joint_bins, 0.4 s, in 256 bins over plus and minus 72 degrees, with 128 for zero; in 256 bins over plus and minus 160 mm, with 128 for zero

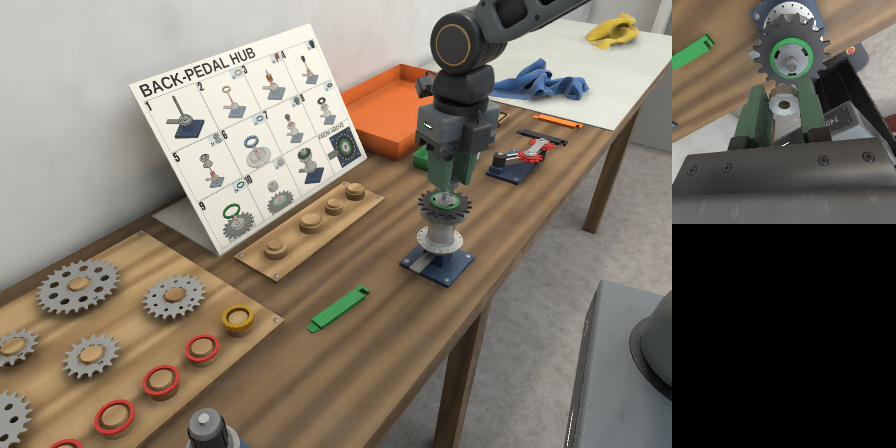R joints 17 6 122 1 52 -163, 404 -103 176, 1 1 -100, -56 -83 -1, 27. Torso joints 512. Camera 256 519 548, 38 -71 -59, -89 -46 -2

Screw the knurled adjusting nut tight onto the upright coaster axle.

130 129 129 127 126 125 60 128
